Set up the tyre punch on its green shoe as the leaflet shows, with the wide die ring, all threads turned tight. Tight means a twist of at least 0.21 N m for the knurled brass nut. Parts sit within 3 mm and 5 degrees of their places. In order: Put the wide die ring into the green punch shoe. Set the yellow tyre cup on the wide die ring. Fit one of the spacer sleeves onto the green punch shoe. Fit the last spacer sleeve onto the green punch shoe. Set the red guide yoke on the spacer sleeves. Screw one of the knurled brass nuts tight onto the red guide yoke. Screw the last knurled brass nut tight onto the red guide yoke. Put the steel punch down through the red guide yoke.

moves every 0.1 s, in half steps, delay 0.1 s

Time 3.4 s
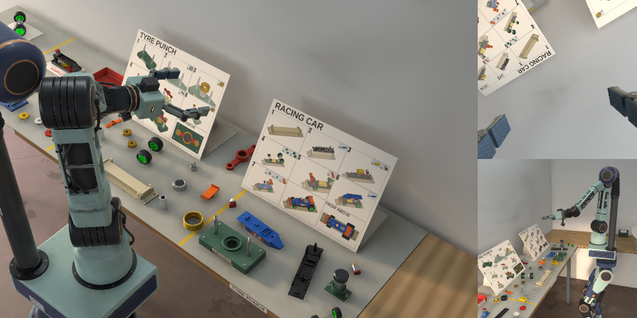C542 R478745590576531557446482582138e431671479

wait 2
Re510500500
hold
Re517500501
hold
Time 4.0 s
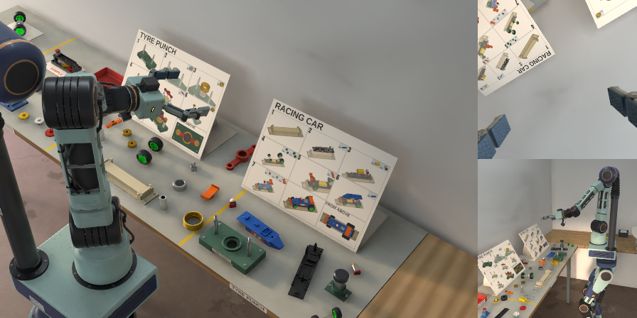C542 R478745590576531557446482582138e432671479

hold
hold
hold
B500501500
B499505500
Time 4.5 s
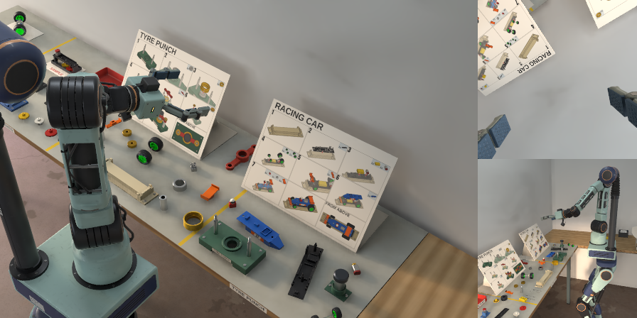C542 R478745590576531557446482582138e434671479

B498510500
B497516500
B496522500
B496526500
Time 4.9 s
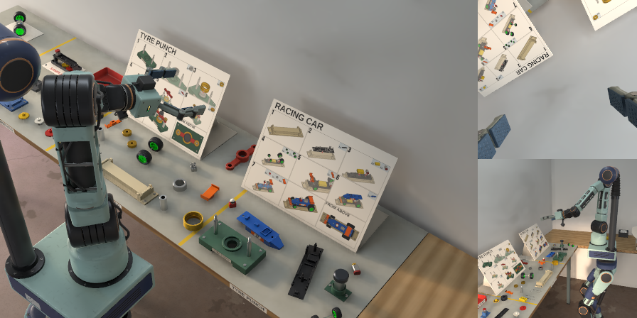C542 R475745591576531557446482582138e430671481

B495530500
B495532500
B494534500
B494535500
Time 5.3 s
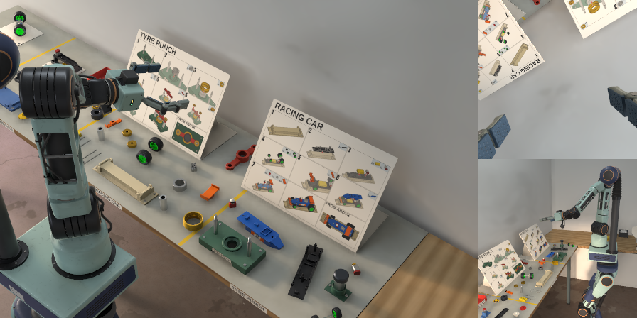C542 R463745597576531557446482582138e419671487

B494535500
B494534500
B494532500
B495529500
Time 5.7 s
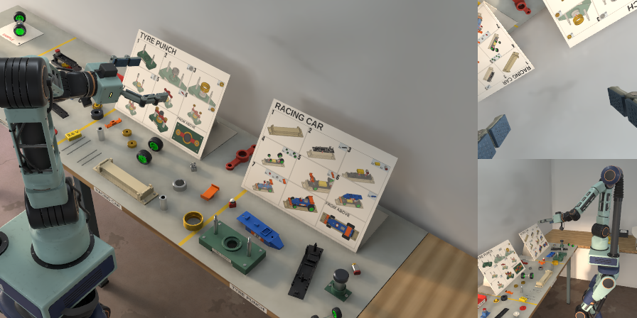C542 R449745605576531557446482582138e405671494

B496526500
B497521500
B497516500
B498510500
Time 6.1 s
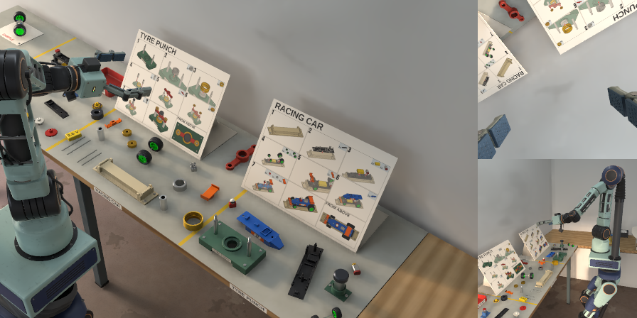C542 R439745610576531557446482582138e394671500

hold
hold
hold
hold
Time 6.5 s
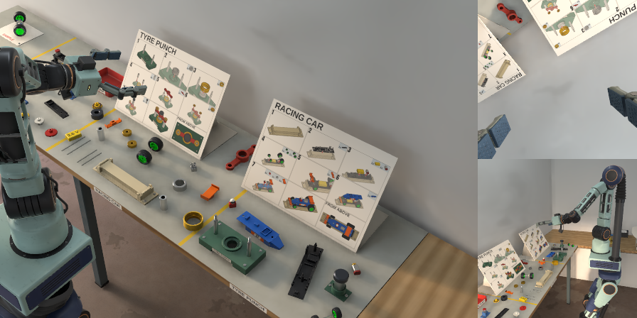C542 R437745611576531557446482582138e392671501

hold
R503508500503504505500
R507518498507506513500
R512532497510512523500
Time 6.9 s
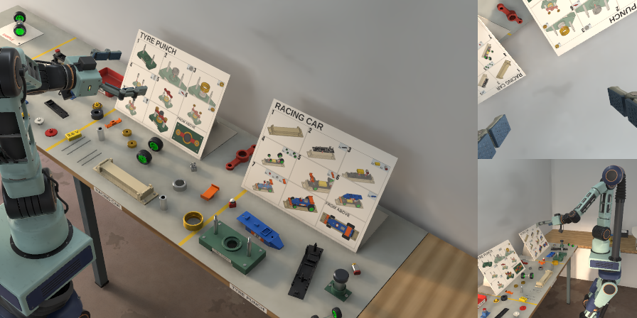C542 R437746611576531557447480582138e392671502

R518542494517518531487
R521558493522524540500
R523568493527528547475
R525576491530534549500
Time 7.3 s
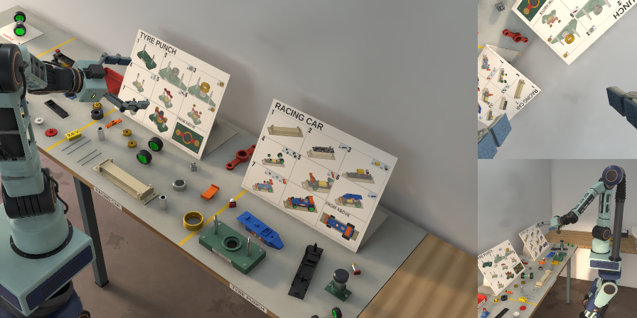C542 R440755610575542551465459584132e391671506

R525574491530534546500
R515546494519522528500
R505516497507508511500
Re510500497
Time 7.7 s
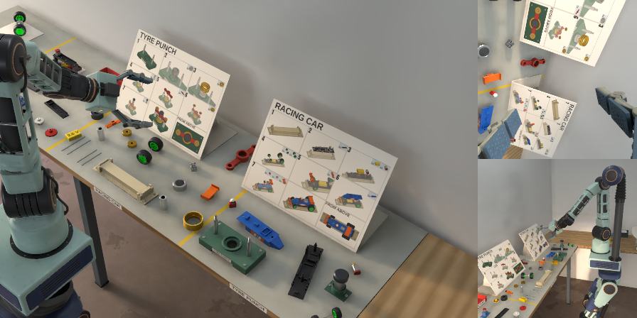C542 R445769608571554545499437578113e390670513

R500498500
hold
R507516498505508509489
R514548496519524528500
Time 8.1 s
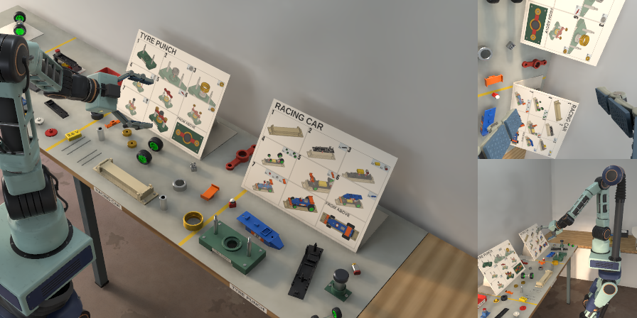C542 R445769608570555545500437578113e391670513

R522572494529538541479
R525580494531544545500
R522580494531546545486e479510572
R522580494531548545500e476514575
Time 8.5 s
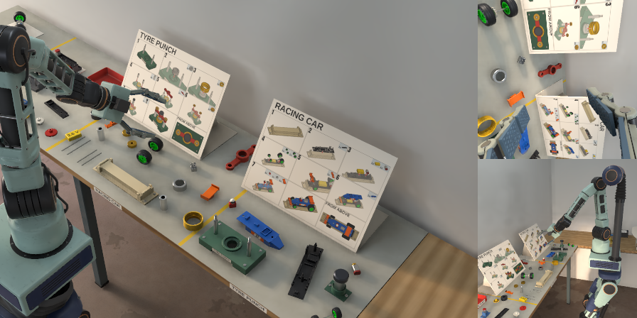C542 R449783607565565539536428560090e389671524

R518580496529548543484
R522582494529550543500
R518582499528550542484
R517582498525550543500
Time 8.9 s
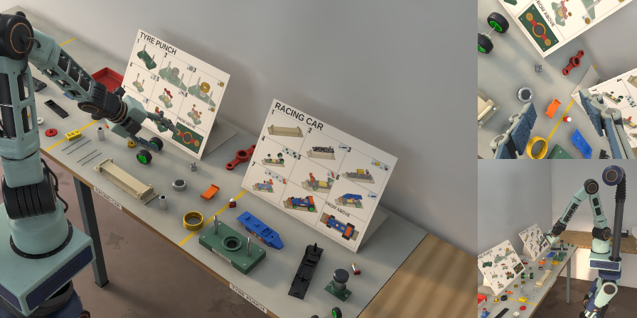C542 R454801607555577533574437523069e385676542

R517580501523550541500e568528553
R516576502522550540500e582528539
R512570504519550540500e593528524
R513562506519550540500e589528516
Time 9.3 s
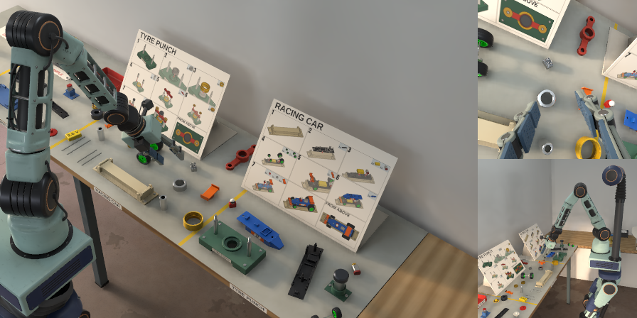C542 R458819607541586529591463482058e399682555

R512556507518546539500e580530515
R508548509512538533500e563528514
R508542509509530525500e550528514
R508536509505520517500e543526511
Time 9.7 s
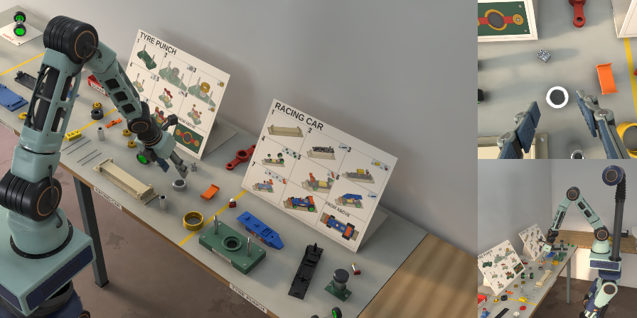C542 R460832608526593527585492448058e415689559

R507526508503510510500e536518506
R502512504e520510500
Re507502498
R500500500
